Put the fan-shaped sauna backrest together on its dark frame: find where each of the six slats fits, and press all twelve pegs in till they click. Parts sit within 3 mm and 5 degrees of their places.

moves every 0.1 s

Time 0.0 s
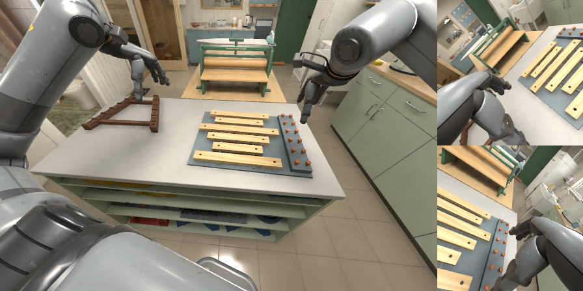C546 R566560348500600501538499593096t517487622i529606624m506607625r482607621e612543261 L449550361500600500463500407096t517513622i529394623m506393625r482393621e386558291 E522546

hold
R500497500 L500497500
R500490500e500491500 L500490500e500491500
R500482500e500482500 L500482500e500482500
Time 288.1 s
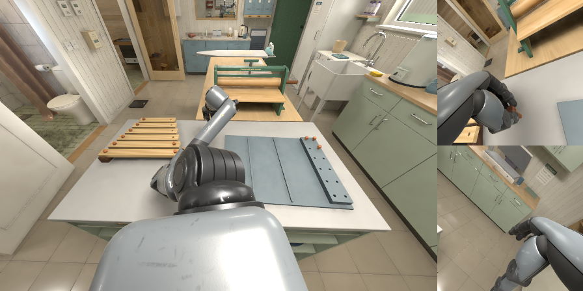C544 R635561227501600500599499511096t517487622i529606623m506607625r482607621e581543145 L489614408501600500540500409008t517465623i525441624m506440624r487458557e457606315 E583545

L445500498500488501500e486498485
L445500497500488500500e487497485
L445501496500487500500e488497486
L445500495500488501500e488496487
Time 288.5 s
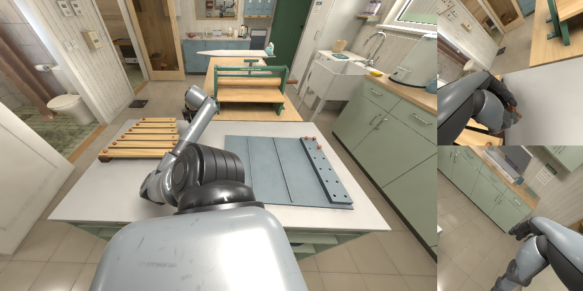C544 R635561227501600500599499511096t517487622i529606623m506607625r482607621e581543145 L465614407501600500557500418008t517465623i525441624m506440624r487458557e451605309 E583545

L446501494500488501500e489496488
L448502493500490501500e490496487
L453506493500493500500e491496487
L466508495500496500500
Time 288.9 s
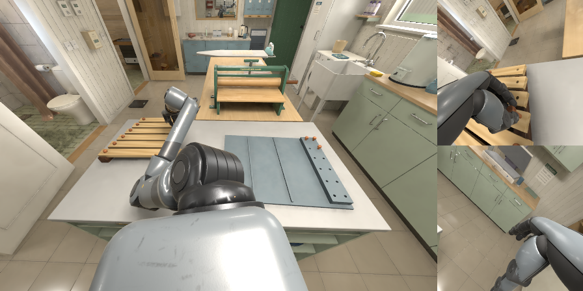C544 R635561227501600500599499511096t517487622i529606623m506607625r482607621e581543145 L442615404500600500568500427008t517465623i525441624m506440624r487458557e447603303 E583545

L479509497t501483495r500499500
L490506499
L498502499
hold
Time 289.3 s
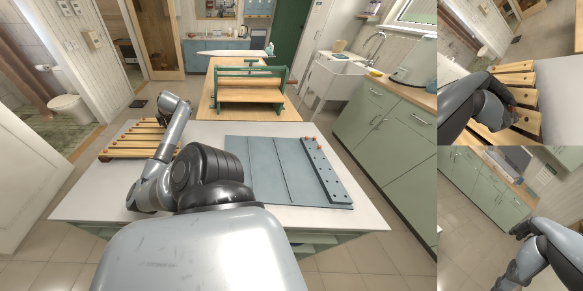C544 R635561227501600500599499511096t517487622i529606623m506607625r482607621e581543145 L436617403500600500569500428008t517465623i525441624m506440624r486457557e446603301 E583545

hold
L500500500
L501502500
L502504500
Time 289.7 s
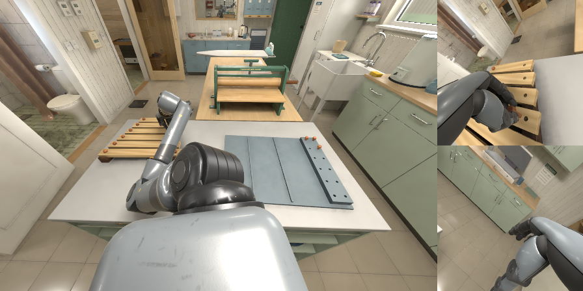C544 R635561227501600500599499511096t517487622i529606623m506607625r482607621e581543145 L436618403500600500569500428008t517465623i525441624m506440624r486457557e446603301 E583545

L503505500
L502505499500500501500
L502505499
L501505500
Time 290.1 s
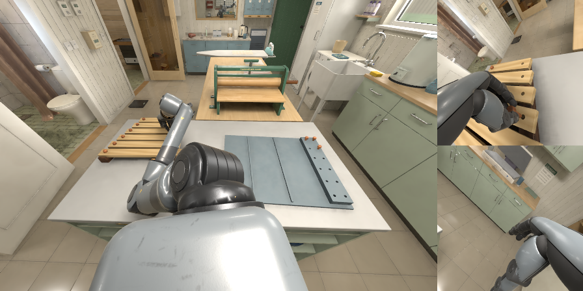C544 R635561227501600500599499511096t517487622i529606623m506607625r482607621e581543145 L437620403499600500569501428008t517465623i525441624m506440624r486457557e447604300 E583545

L500506500
L500506500
L500505500
L500504500
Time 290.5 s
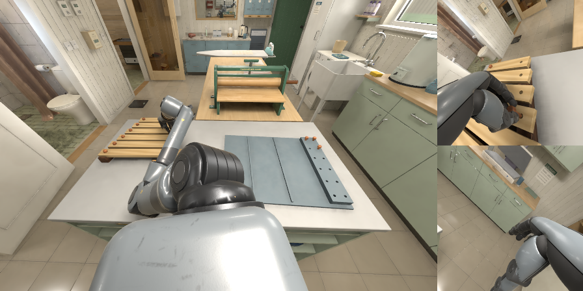C544 R635561227501600500599499511096t517487622i529606623m506607625r482607621e581543145 L437623403499600500569501428008t517465623i525441624m506440624r486457557e447605300 E583545

L500505500
L500506500
L500506500
L500505500
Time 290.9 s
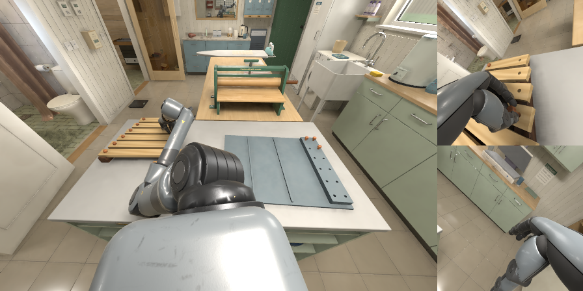C544 R635561227501600500599499511096t517487622i529606623m506607625r482607621e581543145 L437625403499600500569501428008t517465623i525441624m506440624r486457557e448606299 E583545

L500505500
L500504500
hold
hold
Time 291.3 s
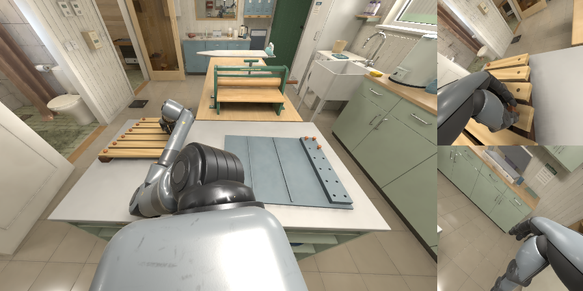C544 R635561227501600500599499511096t517487622i529606623m506607625r482607621e581543145 L437626403499600500569501428008t517465623i525441624m506440624r486457557e448606299 E583545

hold
Lt501488496i500507498m500506498
Lt500496499i500502499m500502499
Lt500501500i500499500m500499500
Lt500501500i500499500m500499500
Lt500502500i500498500m500498500
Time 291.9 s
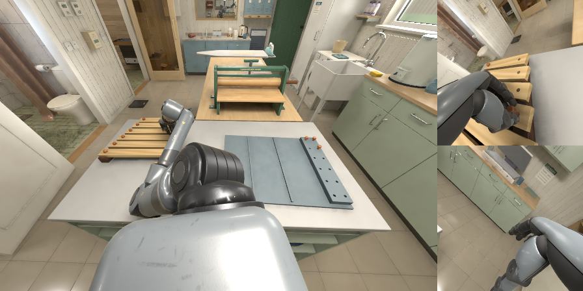C544 R635561227501600500599499511096t517487622i529606623m506607625r482607621e581543145 L437626403499600500569501428011t517467624i525439625m506439624r486457557e448606299 E583545

Lt500502500i500498500m500497500
Lt500503500i500496500m500496500
hold
Lt500502500i500498500m500499500r500501502
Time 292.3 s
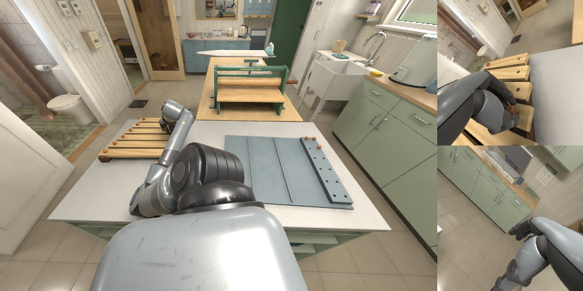C544 R635561227501600500599499511096t517487622i529606623m506607625r482607621e581543145 L437627403499600500569501428018t517470624i525436625m506435625r486457557e448606299 E583545

Lr500501505
L500497500t500501500r500501505
L500489500500500499500r500501505
L500482500t500496500i500503500m500503500r500501506
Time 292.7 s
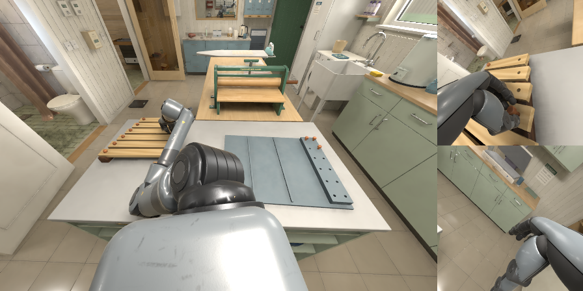C544 R635561227501600500599499511096t517487622i529606623m506607625r482607621e581543145 L437624403500600500569500428019t517471624i525435625m506435624r487459562e448606299 E583545

L500485502t500495500i500505500m500505500
L501492502m500505500
L501497502t500495500i500505500m500505500
Lt500496500i500505500m500505500
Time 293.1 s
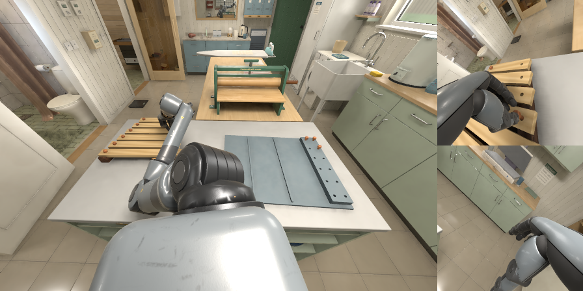C544 R635561227501600500599499511096t517487622i529606623m506607625r482607621e581543145 L438620404500600500569500428009t517466624i525440625m506440625r487459567e447605301 E583545

Lt500496500i500505500m500505500
Lt500495500i500505500m500505500
L500502500t500495500i500505500m500505500
L500504500t500497500i500503500m500502500
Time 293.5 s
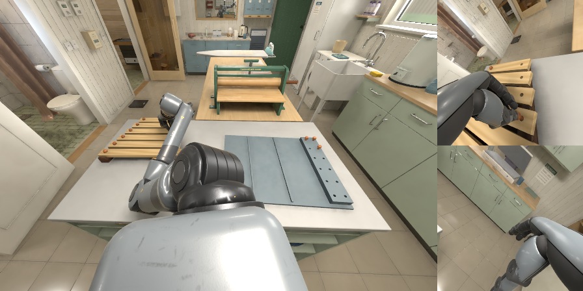C544 R635561227501600500599499511096t517487622i529606623m506607625r482607621e581543145 L438620404500600500569500428000t517460624i524446625m506446625r487459567e447605301 E583545

L500507500t501495498i500504499m500503499r500500499
L500509500t502487495i499508497m500506497r500500497
L500511500t502481492i499511495m500509495
L500513499t501490497i499506498m500504499r500500497
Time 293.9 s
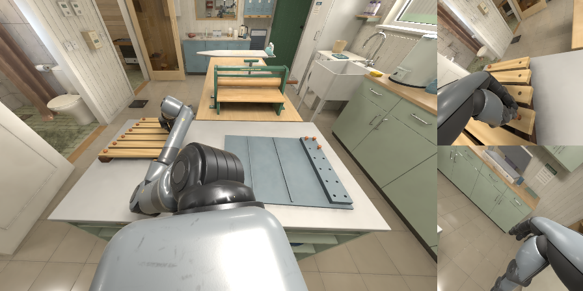C544 R635561227501600500599499511096t517487622i529606623m506607625r482607621e581543145 L438624404500600500569500428000t516457623i524448625m506450623r487459564e448606301 E583545

L500513500t502484494i499509496m500506497r500500497
L499516500499500499500t503482493i499510496m500507497
L499519500r500500497
L499519501r500500497
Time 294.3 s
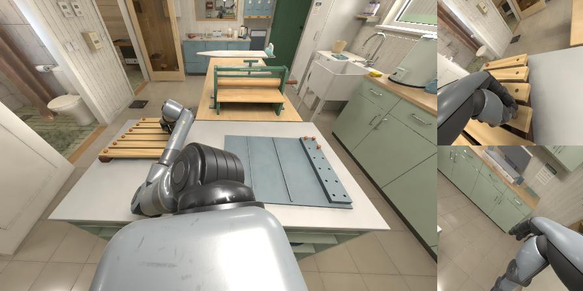C544 R635561227501600501599499511096t517487622i529606623m506607625r482607621e581543146 L438627404500600500569500428000t516457623i524448625m506451623r487459561e449607300 E583545

L499517501m500506497e500502495
L499517500r500499497
hold
hold
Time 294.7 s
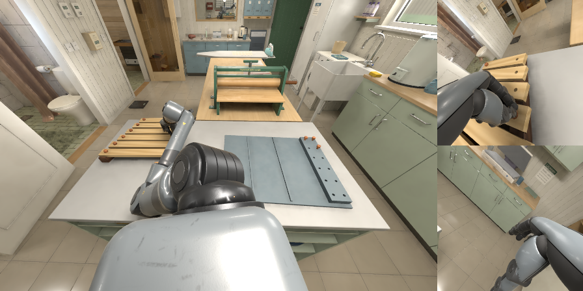C544 R635561227501600501599499511096t517487622i529606623m506607625r482607621e580543147 L437628405500600501569501428000t516457623i524448625m506451623r487459558e448606301 E583545

L499514501r500499499
L500500501
L505485501499501499500t503483493
L522478503500505500500t502491496i500504498m500501499r500500502
